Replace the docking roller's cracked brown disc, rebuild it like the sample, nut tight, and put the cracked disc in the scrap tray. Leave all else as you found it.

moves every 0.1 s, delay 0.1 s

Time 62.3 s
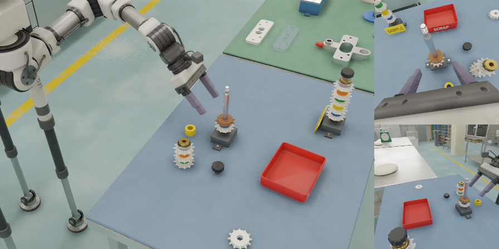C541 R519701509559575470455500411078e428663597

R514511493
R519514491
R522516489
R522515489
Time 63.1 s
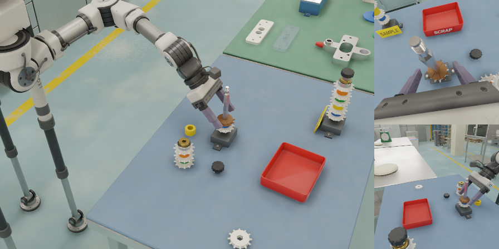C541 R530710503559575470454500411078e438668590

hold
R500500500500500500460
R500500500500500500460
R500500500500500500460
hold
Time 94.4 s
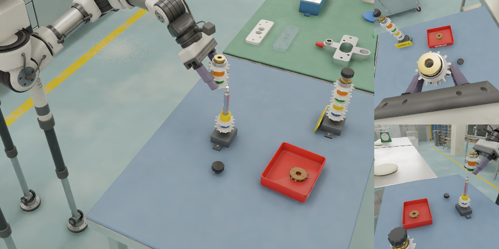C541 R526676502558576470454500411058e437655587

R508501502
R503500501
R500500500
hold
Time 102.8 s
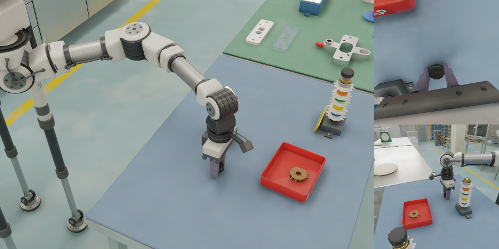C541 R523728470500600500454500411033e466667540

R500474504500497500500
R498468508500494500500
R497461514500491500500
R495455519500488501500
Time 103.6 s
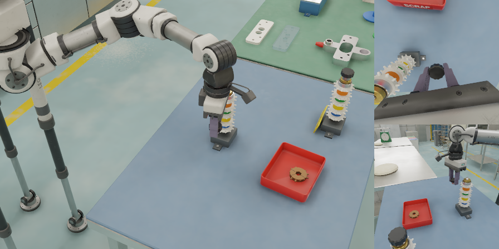C541 R520698481500600499478499402033e460653546

R502455527501486500500
R509462531501485501500
R517470536500485501500
R521478537500487500500
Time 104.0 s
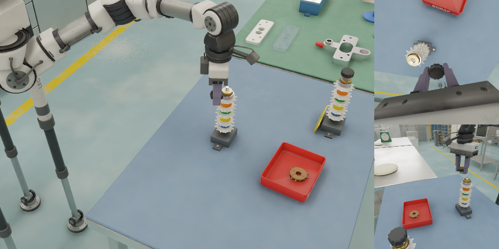C541 R522680492500600500499500400033e456644549

R519485530500490500500
R514491520501493500500
R507496509
hold
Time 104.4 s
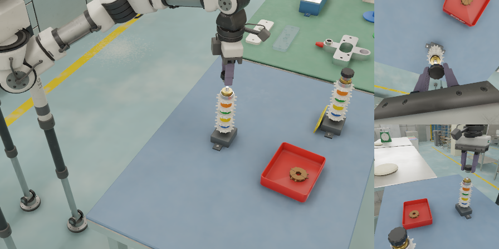C541 R529674503499600500512500401033e455642549

hold
R500504500
R500509500
R500512500
R500512500
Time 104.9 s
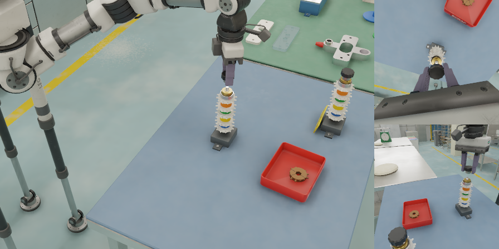C541 R529676503500600500512500401033e455642549

R500510500
R500508500
R500505501
R500504501500501500500
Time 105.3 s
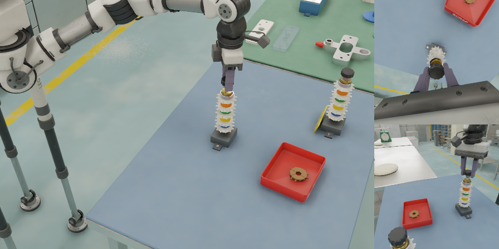C541 R529680503500600500512500401033e456644551

R500502500499510500500
R500502500500522500500
R500502500500538500500
R500502500499551499500
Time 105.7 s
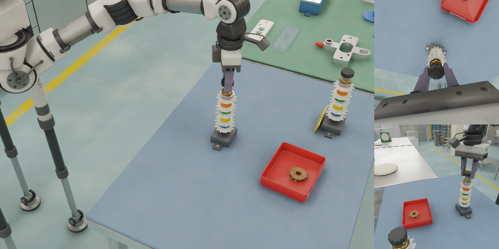C541 R529681503500600500498500400033e456645551

R500502500499557499500
R500502500499558499500
R500502500500559500500
R500502500500559499500
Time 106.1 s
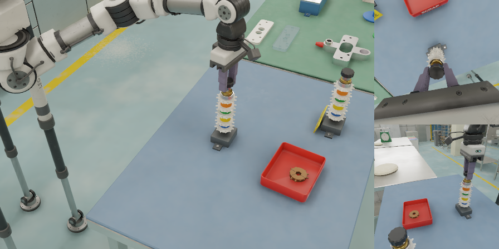C541 R529681503500600500431500428033e457647552

R500502500499559499500
R500502500500558499500
R500502500500558499500
R500501500499559499500
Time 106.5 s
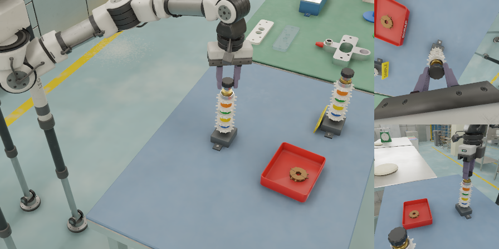C541 R529681503500600500400500500033e458650552

R500501500499559499500
R500501500499559499500
R500500500499559499500
R500500500499559499500
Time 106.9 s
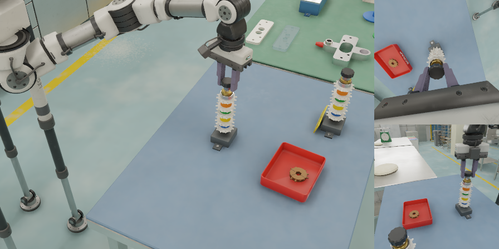C541 R529681503499600501432499573033e458651551

R500499500499558499500
R500499500498556499500
R499498500498546499500
R499498500498533499500
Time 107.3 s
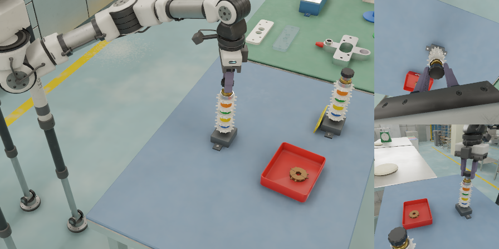C541 R529681503500600501506499600033e459653551

R499498500499518500500
R499498500499507500500
hold
hold
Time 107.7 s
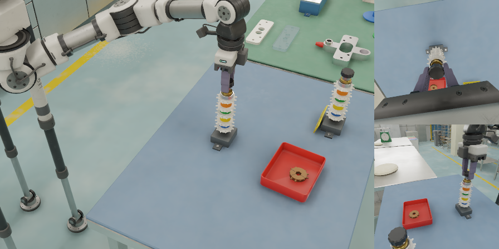C541 R529681503500600501536499593033e459653551

R500499500499500500513
hold
R500500500
R500500500499498500500
R500501500499489500500
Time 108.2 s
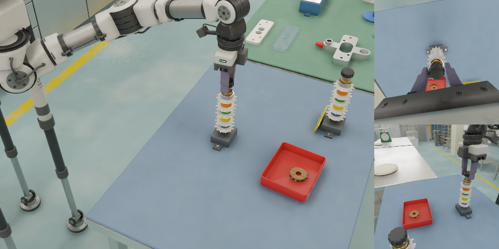C541 R529681503500600500537500593046e459653551

R500500500500477500500
R500500500500462501500
R500500500500450501500
R500500500500444501500
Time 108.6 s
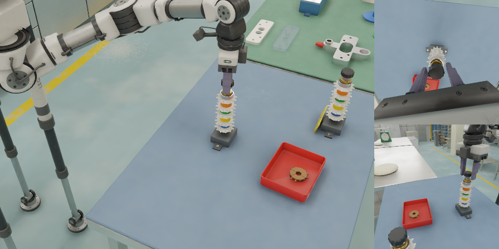C541 R529681504500600500507500600046e459653552

R500500500500443500500
R500500500500442500500
R500500500500442501500
R500500500500442501500
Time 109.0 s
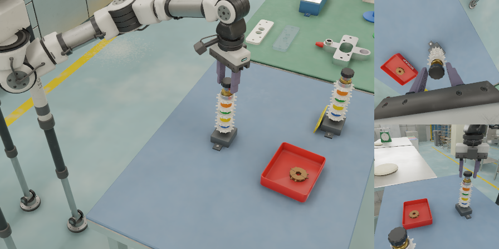C541 R529681503500600500434500575046e458652552

R500500500500443501500
R499500500500443500500
R500500500500442500500
R500500500500442501500
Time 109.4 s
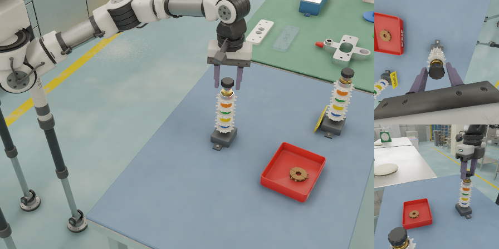C541 R529681503500600500400500504046e458650552

R500500500500442501500
R500500500500443500500
R500500500500443500500
R500500500500442501500
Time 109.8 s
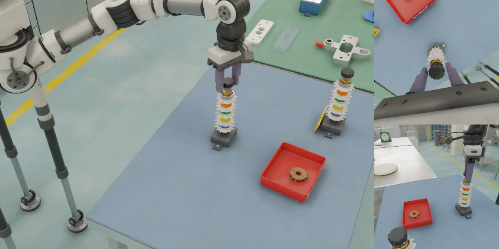C541 R529681503500600500428500430046e457647552

R500500500500442501500
R500499499500443501500
R500500500501443501500
R500500500500442501500
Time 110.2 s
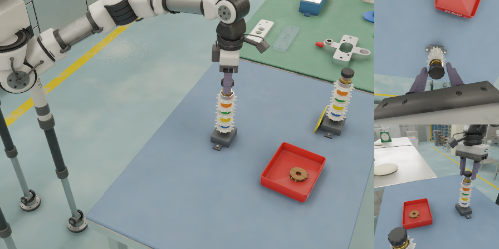C541 R529681504500600500501500400046e456645551

R500500500500442500500
R500500500500442500500
R500500500501443501500
R500500500500443501500
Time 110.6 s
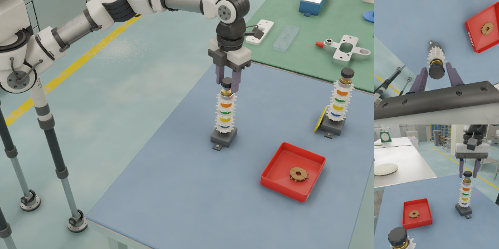C541 R529681504500600500573500432046e454642551

R500500500500442501500e499499500
R500500501500442501500e501503501
R500500500501444501500
R500500500501454500500
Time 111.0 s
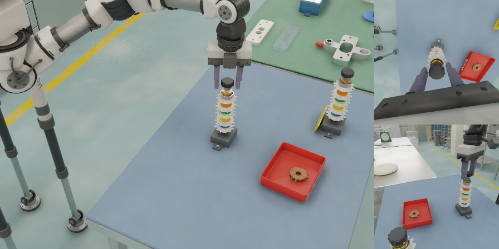C541 R529681504500600499600500506046e454641551

R500500499500467500460
R500500500500481500460
R500500500500491500460
R500500500500497500462
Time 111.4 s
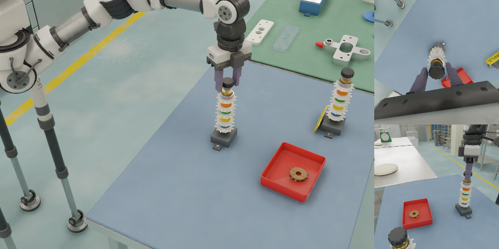C541 R529681503500600500585500553038e453639550

hold
hold
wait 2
R500500500500510500500
R500500500500523500500
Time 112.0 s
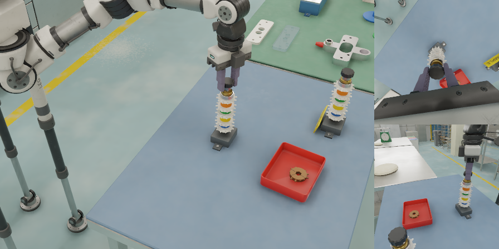C541 R529681503500600500583500556034e453639550

R500500500500539500500
R500500500500550499500
R500500500500556499500
R500500500499557499500
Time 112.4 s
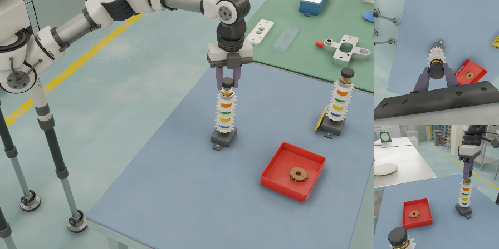C541 R529681503500600500599500511034e454641550

R500500500499558499500
R500500500499558499500
R500500500499558499500
R500500500499558499500
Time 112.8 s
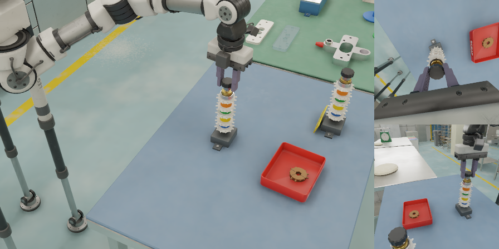C541 R529681504499600501576501435034e456644551

R500500500499558499500
R500500500498557499500
R500500500498557499500
R500500500498558499500
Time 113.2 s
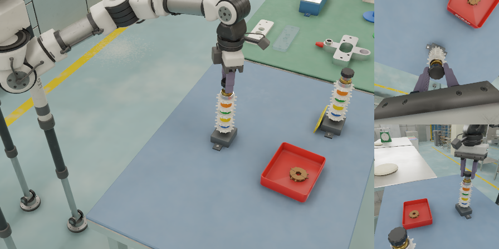C541 R529681504500600501506501400034e457647551

R500500500498558500500
R500500500499558500500
R500500500499557500500
R500500500499557500500
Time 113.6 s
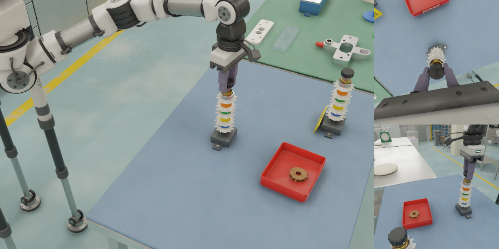C541 R529681503500600501432501427034e457649552

R500499500499558500500
R500499500499558500500
R500499500499558500500
R500499500499558500500
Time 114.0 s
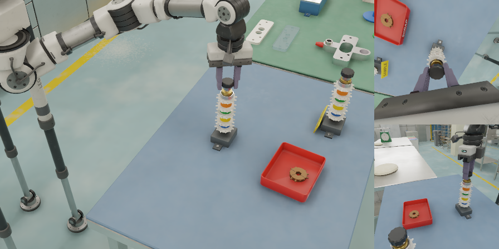C541 R529681503500600501400500499034e458651552

R500499500499558500500
R500499500499557500500
R500499500499557500500
R500499500499558500500
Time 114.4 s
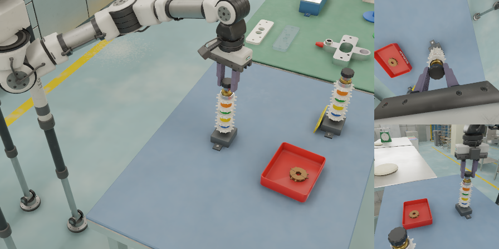C541 R529681503500600500430500572034e459653552

R500499500499558500500e498497501
R500499500499556500500
R500499500499546500500
R500499500499533500513
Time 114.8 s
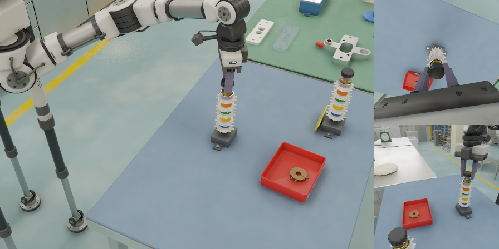C541 R529681503500600501503499600034e459652552

R500499500499520500500
R500499500499510500500
hold
R500499500499499500500
